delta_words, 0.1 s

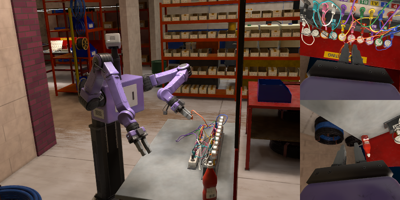R -49 672 1354, 46 73 -51, 74 0 67, 27. L 217 641 1750, 72 62 -31, 40 0 92, 13. Base. Camera 859, -1 29 96, 100 5 0

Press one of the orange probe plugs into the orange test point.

R right 0 L right 17 down 39 near 18 tipaway 1 ccw 1 tipleft 1 close 13 B500500500
